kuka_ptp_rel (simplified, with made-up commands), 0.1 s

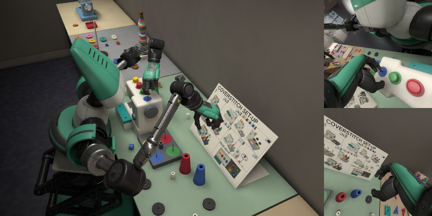R joints 150 58 -87 97 91 -94 38, 559 -260 325, 1 0 -100, 100 0 1, 37, tips 15 21 124, 24 73 126, 7 73 125, -10 41 65, -21 39 60. L joints 121 51 -59 111 138 -94 -36, 377 100 264, 0 0 -100, 39 92 0, 35, tips 15 -22 124, 23 -72 126, 6 -72 125, -10 -40 66, -21 -39 60. Torso joints 89. Base. Camera 286 -954 1008, 11 77 -63, 99 -15 0

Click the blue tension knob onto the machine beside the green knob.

L: PTP_REL {A1 0.38, A2 -0.91, A3 -0.45, A4 0.48, A5 -0.26, A6 1.05, A7 0.91}
L: GRIP(34.2)
